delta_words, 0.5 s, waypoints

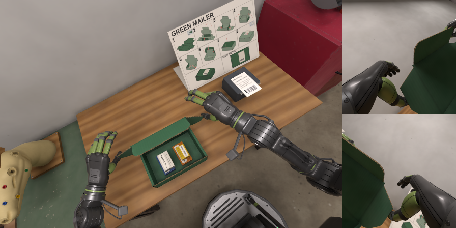R 3 526 296, -59 63 50, -48 -77 41, 78, tips 15 0 124, 24 93 126, 7 93 125, -10 40 66, -21 39 59. L -285 536 173, 13 50 86, -7 87 -50, 78, tips 15 0 124, 21 -93 125, 4 -93 125, -13 -93 122, -27 -95 107. Base. Camera 729, -15 88 46, 99 17 0

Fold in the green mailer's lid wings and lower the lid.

R near 1 tipaway 0 open 1t500499500i500500500m501500500r500500500l500500500 L right 15 down 4 near 16 ccw 1 close 1t502500500i500500500m500499500r500499500l500499500 B500500500
